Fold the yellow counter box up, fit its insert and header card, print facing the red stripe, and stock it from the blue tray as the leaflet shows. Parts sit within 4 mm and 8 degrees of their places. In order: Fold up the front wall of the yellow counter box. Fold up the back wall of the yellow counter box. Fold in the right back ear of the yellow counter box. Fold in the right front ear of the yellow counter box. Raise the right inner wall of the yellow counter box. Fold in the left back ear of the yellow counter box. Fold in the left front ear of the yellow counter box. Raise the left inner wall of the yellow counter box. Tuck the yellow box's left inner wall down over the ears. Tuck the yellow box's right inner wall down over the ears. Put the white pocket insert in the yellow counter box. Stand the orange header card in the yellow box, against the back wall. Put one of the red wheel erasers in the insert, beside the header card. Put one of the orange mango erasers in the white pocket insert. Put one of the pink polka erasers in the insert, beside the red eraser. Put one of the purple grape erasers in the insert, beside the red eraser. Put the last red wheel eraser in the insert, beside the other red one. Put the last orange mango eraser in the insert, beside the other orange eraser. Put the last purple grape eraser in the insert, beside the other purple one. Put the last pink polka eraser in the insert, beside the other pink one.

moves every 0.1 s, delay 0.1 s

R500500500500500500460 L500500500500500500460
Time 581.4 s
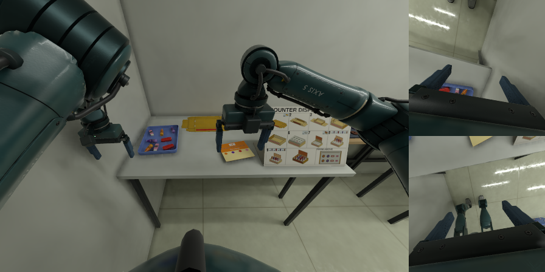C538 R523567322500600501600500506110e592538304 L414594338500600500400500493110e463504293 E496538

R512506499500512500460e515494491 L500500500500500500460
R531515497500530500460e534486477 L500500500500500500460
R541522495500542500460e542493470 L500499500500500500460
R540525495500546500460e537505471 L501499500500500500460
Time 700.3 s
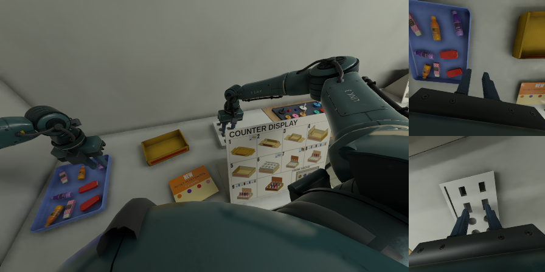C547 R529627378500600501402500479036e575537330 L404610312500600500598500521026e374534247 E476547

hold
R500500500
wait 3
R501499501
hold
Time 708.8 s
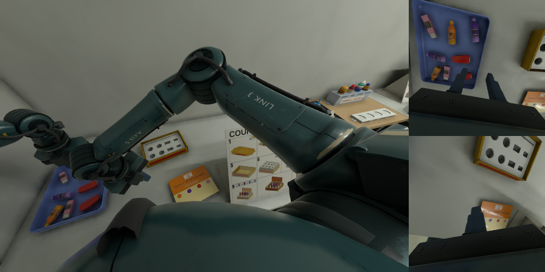C547 R447613305519594529551465579000e498530317 L392612311500600500595500530044e371535243 E476547

R500500500
B500500499
B500499492
B499498479
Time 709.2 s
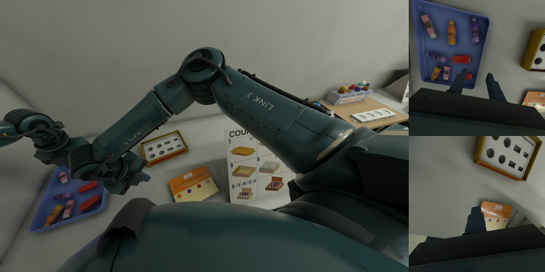C547 R447613305519594529552466578000e498530317 L392612311500600500595500530044e371535243 E476547

B498496464
B497495451
B496494440
B495493432
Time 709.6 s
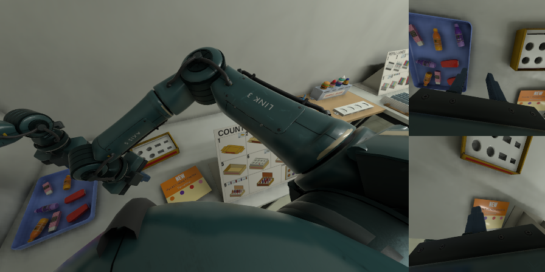C547 R447613305519594529552466578000e498530317 L392612312500600500595500530044e372535243 E476547

B495492427
B495492426
B496493430
B496494436
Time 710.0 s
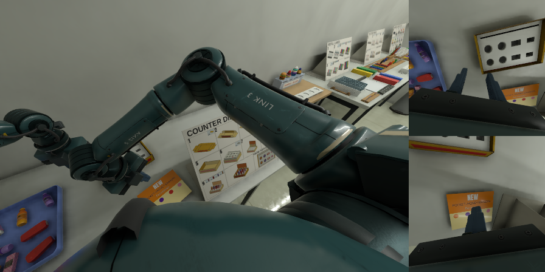C547 R447613305519594529552466578000e498530317 L392612311500600500595500530044e371535242 E476547

B496495445
B497496456
B498497470
B499498485
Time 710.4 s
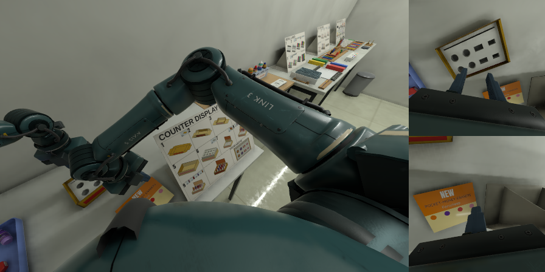C547 R447613305519594529552466578000e499530317 L392612311500600500595500530044e372535244 E476547

hold
hold
hold
hold
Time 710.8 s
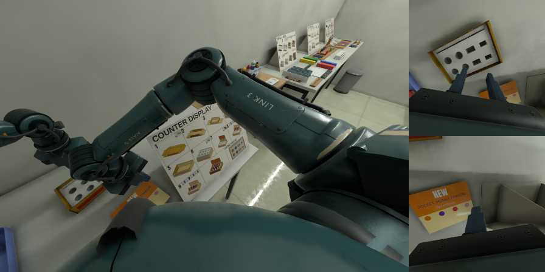C547 R447613305519594529552466578000e498530317 L392612311500600500595500530044e371535243 E476547

hold
E503500
E520499
E549498
E583496
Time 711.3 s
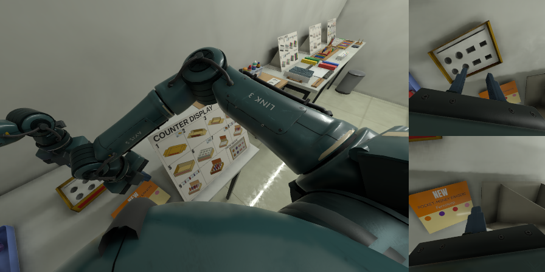C547 R450613307520594528555466576000e502530317 L396612316500600500597500526044e372535248 E478547

E613494
E635493
E647492
E645492
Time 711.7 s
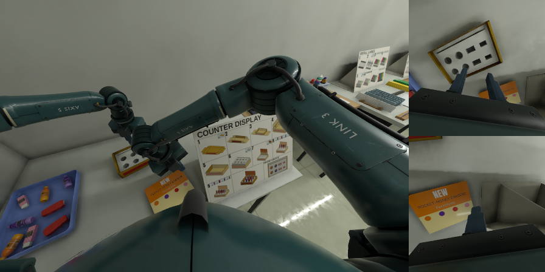C546 R483613319529594518580466549000e535530308 L437612348500600500599500487044e389535294 E501546

E631493
E606495
E572496
hold
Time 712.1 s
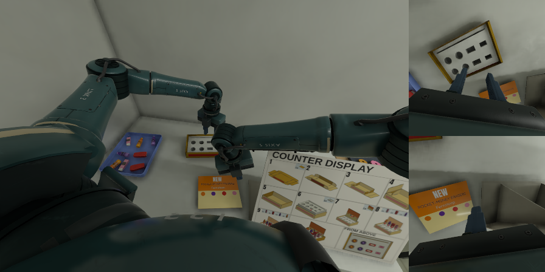C544 R539614309534594498594466493000e574531270 L518613360500600500573500431044e447536344 E537544

hold
hold
hold
hold
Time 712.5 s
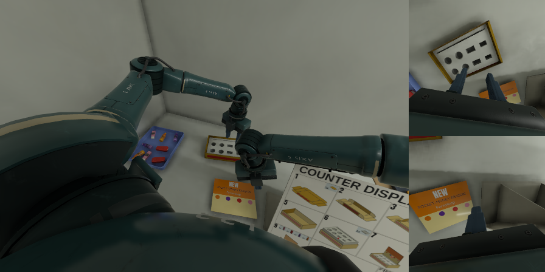C544 R546614305534594494593466485000e577531263 L529613358500600500566500425044e458536348 E542544

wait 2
R502520497500501500500 L494499484490494486500
R505538494 L487496466480487471500
R502536495 L477496453475485467500
R500522498 L473496444474486469500
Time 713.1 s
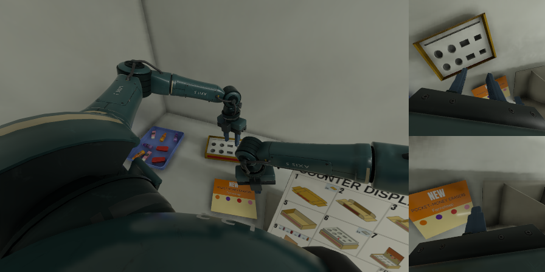C544 R547624304534594494592466484000e577538263 L526612348526595483571469436044e435541345 E542544

R500510499 L471499440473488471500
R500503500 L471501442473490473500
L475508452475492476500
L481516464477494480500
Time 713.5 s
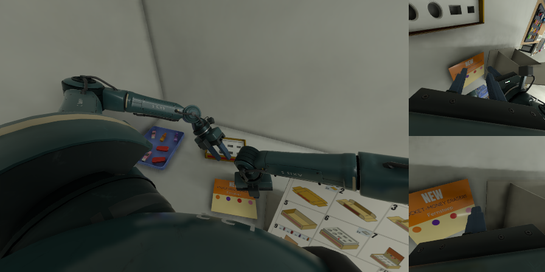C544 R547628304534594494592466484000e577539264 L514612324565565459557424470044e411545332 E542544

L485521473480495483500
L490526483488496490500
L495528492496498496500
L498519497
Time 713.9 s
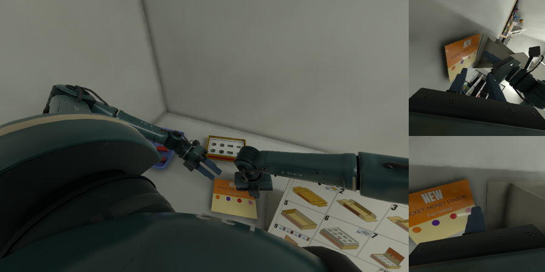C544 R547628304534594494592466484000e577539264 L509621314578540453542410493044e411550331 E542544

L499507499
hold
hold
hold
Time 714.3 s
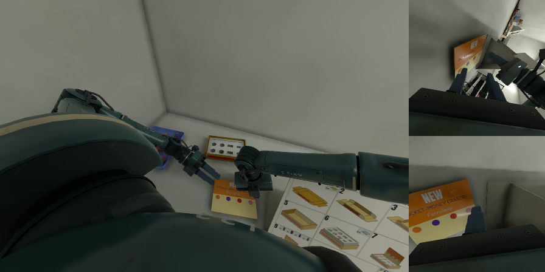C544 R547628304534594494592466484000e577539264 L508624314579540453542409493044e411551332 E542544

hold
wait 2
R499513500e501518499
R499524500e502527497
R500523500e501524497
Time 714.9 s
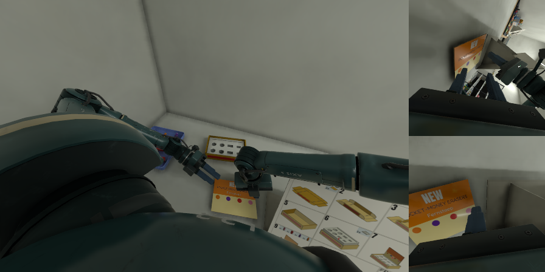C544 R547630304534594494592466484000e577542263 L508624314579540453542409493044e411551332 E542544

R500514500e500515498
R499510500e500514498
R500509501e500511498
Re501507498
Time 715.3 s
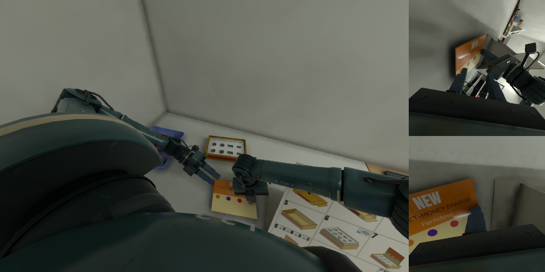C544 R547638304534594494592465484000e577552262 L508624314579540453542409493044e411551332 E542544

R500503500
hold
hold
R500502499500500501500 L507503494500502500500
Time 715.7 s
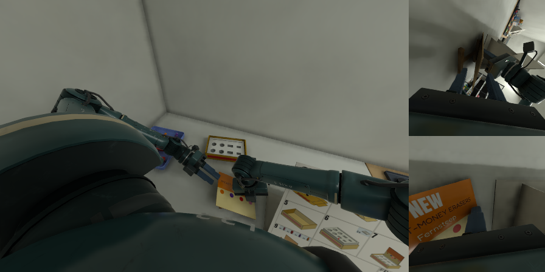C544 R547639304534594494592465484000e577552262 L508624314579540453542409493044e411551332 E542544

L514506488500503500482
L517508486
L516508488500501500460
L511505493
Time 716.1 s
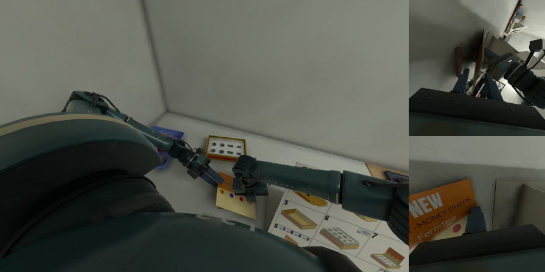C544 R547639304534594494593466484000e577552262 L514627309577540451542409492026e416555334 E542544

hold
hold
hold
hold
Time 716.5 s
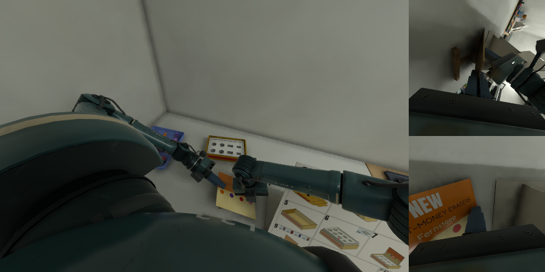C544 R547639304534594494593466484000e577552262 L516628308577540450542409492003e417556335 E542544

R499499500
R495484501 L500500500501500500500
R490465501500500500500 L500498500
R492448500 L499484501501500500500
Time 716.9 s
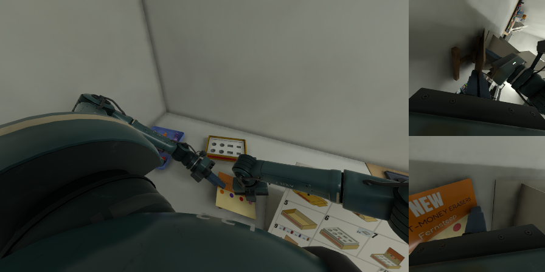C544 R546634304533594494593466484000e577548263 L516627308577539450541409492002e417556334 E542544

R496441497 L499469504504501498500
R501438490500500502500 L500463515515503489500
R503440481500500505500 L500466529527505481500
R507447467501500507500 L498473546535507477500
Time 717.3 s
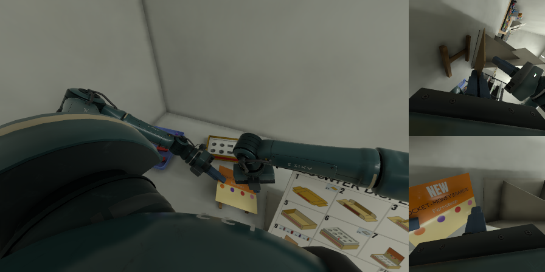C544 R544612302532594495593467484000e582536261 L515617311579540453535408482002e412550333 E542544

R510459453501500509500 L498481558537507477500
R512475442501500511500 L498488566536505479500
R512487438501501513500 L497492568534504481500
R510498438501501515500 L497494569534504483500
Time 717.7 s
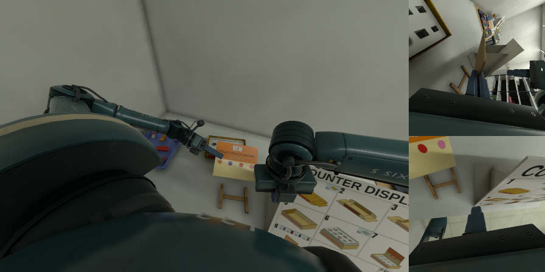C544 R548594280518598498597482483000e604527240 L515608338588532466500428431002e410549331 E542544

R508506445501500516500 L497496568535503483500
R504507466501500511500 L497498567537502483500
R501503487 L497500565537501484500
L496505557524500490500
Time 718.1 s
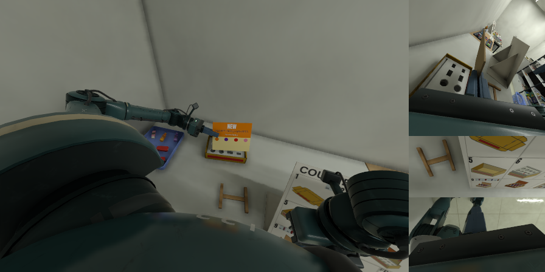C544 R550595262500600501599500483000e614531224 L513607367594524477483475405002e417556335 E542544

L497509545510500496500
L500507525
L501503508
hold
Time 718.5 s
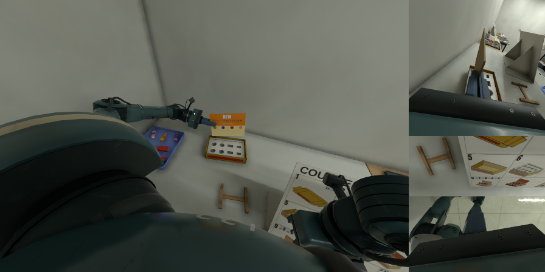C544 R550595262500600500598500483000e614531223 L513609383596520480481492402002e426561338 E542544

hold
hold
hold
L500511498
L501521497500499501500
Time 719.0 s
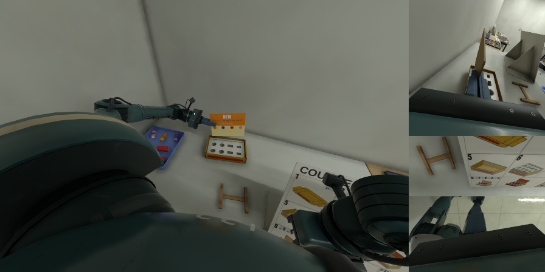C544 R550595262500600500598500483000e614531223 L513610383596521480481491402002e426562338 E542544

L501520498
L501512500
L501506502
L501504504
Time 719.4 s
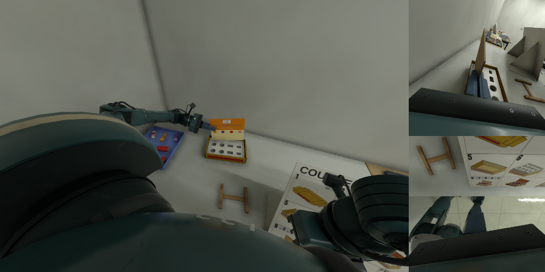C544 R550595262500600500598500483000e614531224 L513616382596521481482491402002e428565338 E542544

L501504506
L501504505
L501507502502500504500
L502507498503500507500
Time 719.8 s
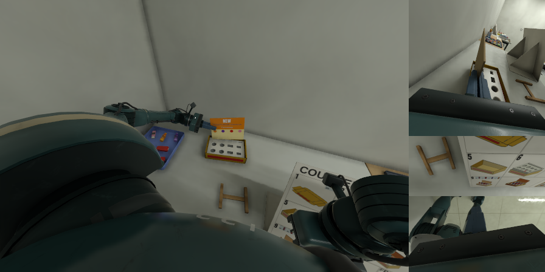C544 R550595262500600500598500483000e614531224 L513617384596521481482491402002e430566338 E542544

L501503497503500505500
hold
hold
hold
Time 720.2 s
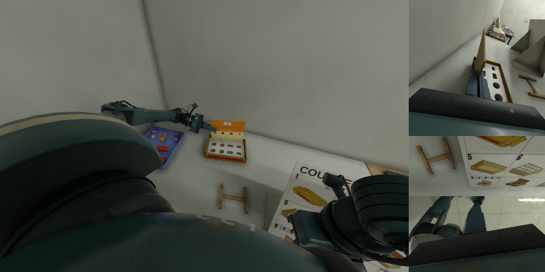C544 R550595262500600500598500483000e614531223 L514619383594528481482493402002e429564338 E542544

L502503499501500504500
L504507498503500507500
L503510497504500505500
L500512497504500501500
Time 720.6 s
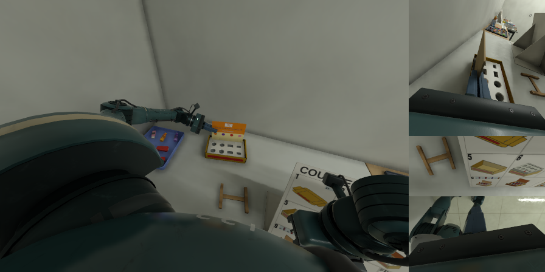C544 R550595262500600500598500483000e614531223 L515621382592535482483496402002e428563338 E542544

L499508498
hold
hold
L499500503500496500500e496496499
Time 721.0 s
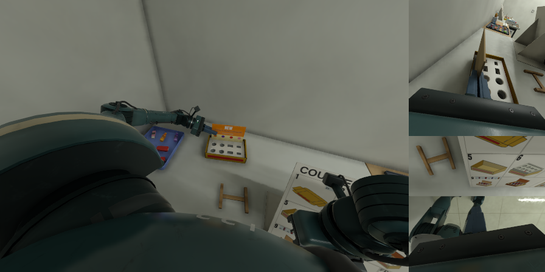C544 R550595262500600500598500483000e614531223 L515623381592535483483498402002e428564338 E542544

L497500507500491500500e492494499
L496500510500489500500
L496500510500489500500
L496499509500489500500
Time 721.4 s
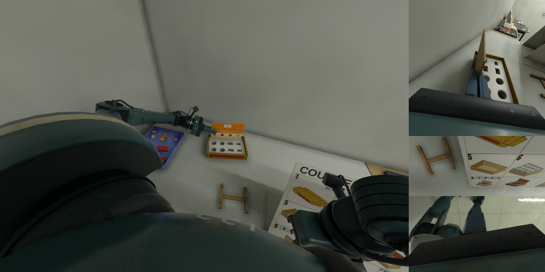C544 R550595262500600500598500483000e614531223 L514623384594535494495498400002e426563337 E542544

L496499509500490500500
L496499509500490500500
L497500509500490500520
L498500505500493500500
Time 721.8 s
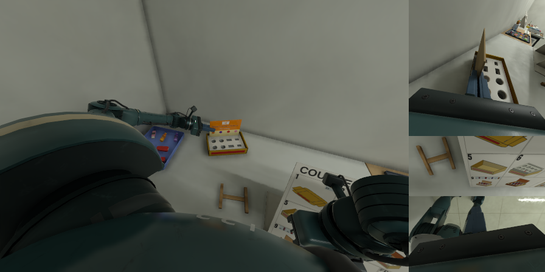C544 R550595262500600500598500483000e614531223 L512623389593535511512498401007e421561335 E542544

hold
hold
L498499500
L485494498
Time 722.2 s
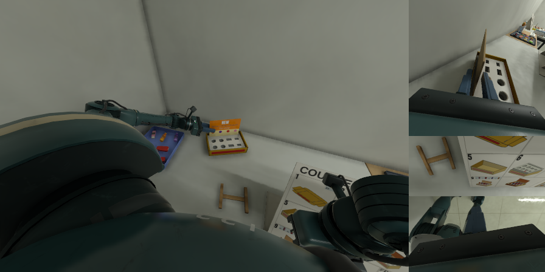C544 R550595262500600500598500483000e614531223 L511623389593536513515498401022e420561335 E542544

L472487496
L470474498497499499500
L476463502492497498500
L479461507478492496500
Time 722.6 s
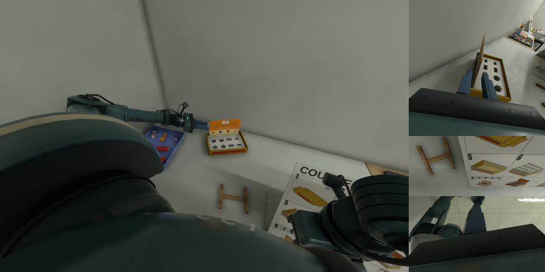C544 R550595262500600500598500483000e614531223 L500613389593535513517492402022e412552332 E542544

L478465510465487495522
L474472510460484498500
L470477508460484503500
L469480505464483509500
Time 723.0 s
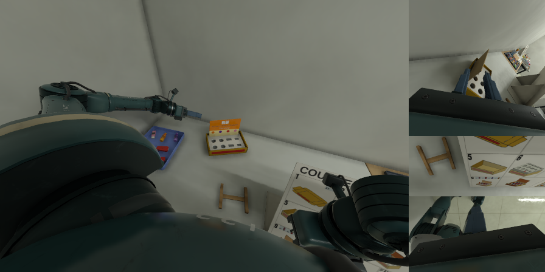C544 R550595262500600500598500483000e614531223 L489600393590541513536444425041e406544328 E542544

L469483503469483514500
L467483500471482516500
L464483497471479517500
L461481494471476518500
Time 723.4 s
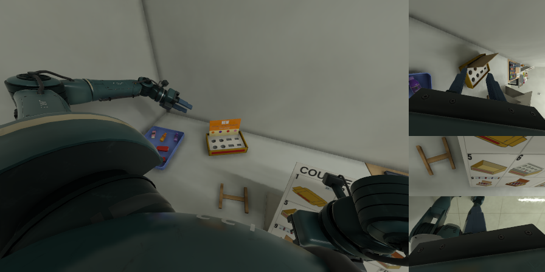C544 R550595262500600500598500483000e614531223 L477594393577563511562432461044e402538324 E542544

L458479491472473519500
L455478487473470520500
L454478483476467521500
L456479480479465521500e493487488
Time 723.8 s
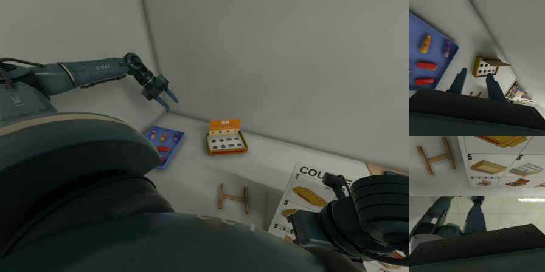C544 R550595262500600500598500483000e614531223 L457583388547588508585453523044e396530317 E542544

L458481477482463521500e493488487
L461484476484462521500
L466489475487461521500
L471494476491460518500
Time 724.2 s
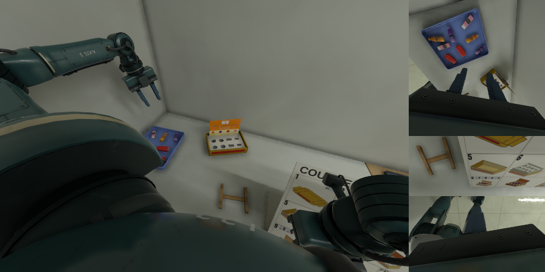C544 R550595262500600500598500483000e614531224 L440576378513599503567489573044e394524312 E542544

L478504477494463512500
L484510481497469505500
L492509489499482501500
hold
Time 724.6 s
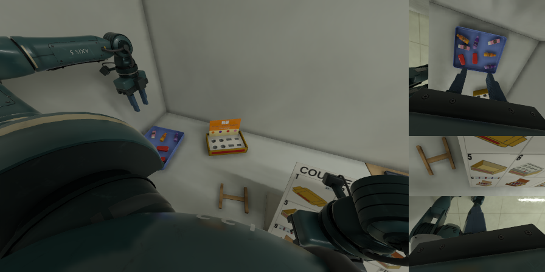C544 R550595262500600500598500483000e614531224 L433578371500600501532499595044e393518308 E542544

hold
hold
R500501500 L500501500
R500505500e500503500 L500505500e500506501
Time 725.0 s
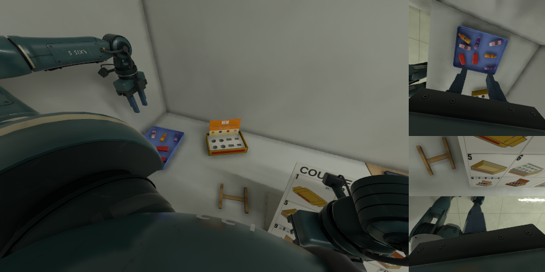C544 R550595262500600500598500483000e614531223 L433579371500600500530500595044e393517307 E542544

R500512500e500510500 L500512500e500514501
R500519500e500518500 L500519500e500520501
R500524500e500523500 L500525500e500521501
R500524500e500523501 L500525500e501520501
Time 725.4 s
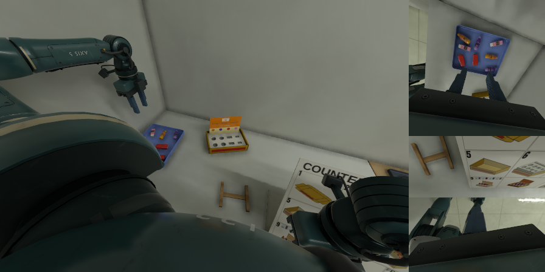C544 R550596262500600500598500483000e614532224 L433580371500600500530500595044e393518307 E542544

R500523501e500522500 L500523500e501520501
R500522501e500522500 L500521500e500522500
R500521500e500521500 L500520500e500522500
R500521500e500521500 L500521500e500521501
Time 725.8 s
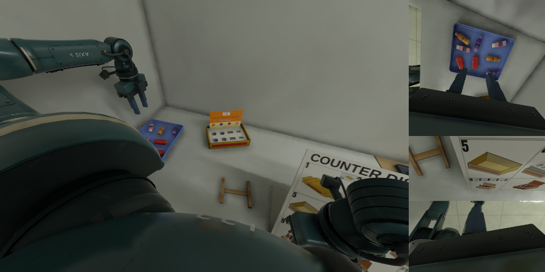C544 R550597262500600500598500483000e614532224 L433580371500600500530500595044e393518307 E542544

R500519500e500519500 L500519500e500519501
R500517500e500518500 L500517500e500518500
R500516500e500517499 L500516500e501518500
R500513500e500516499 L500514500e500520500
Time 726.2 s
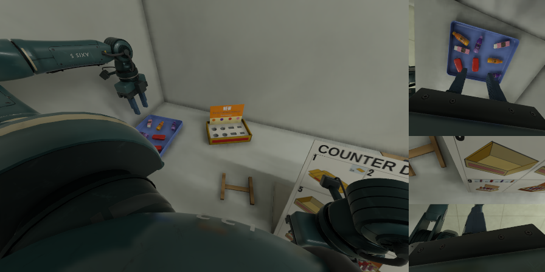C544 R550597262500600500598500483000e614532224 L433580371500600500530500595044e393518307 E542544

R500507500
hold
hold
hold
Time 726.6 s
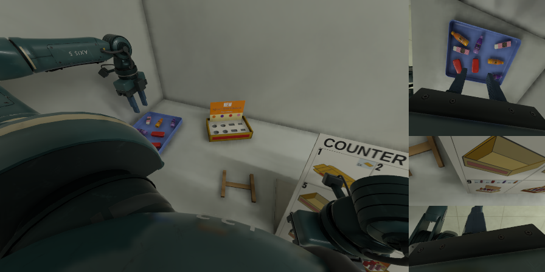C544 R550595262500600500598500483000e614531224 L433579371500600500530499595044e392518307 E542544

hold
R500500500 L513496496502495516503
L524493493504491530500
L522500495506491526496
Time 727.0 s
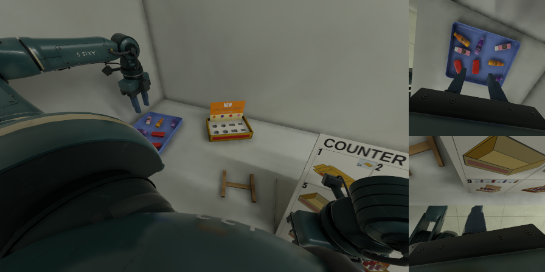C544 R550595262500600500598500483000e614531224 L437577369479598502525503597047e396521314 E542544

L512510498505494515500
L506515498503497510500
L506516498502497509500
L507517498502497509500
